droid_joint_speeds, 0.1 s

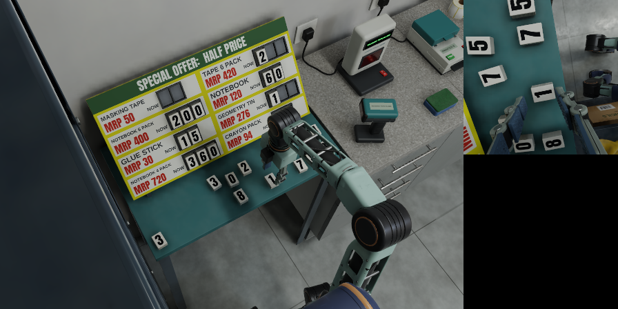R joints 53 19 62 99 -18 71 89, 476 -20 64, 2 0 -100, -97 -24 -2, 50. Torso joints 178. Base. Camera -84 331 1334, 45 -17 -87, -33 -94 2

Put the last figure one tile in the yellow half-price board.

[-0.08, 0.02, -0.06, 0.06, -0.05, -0.04, 0.14, 0.64, 0.000, 0.000, 0.000, 0.00]
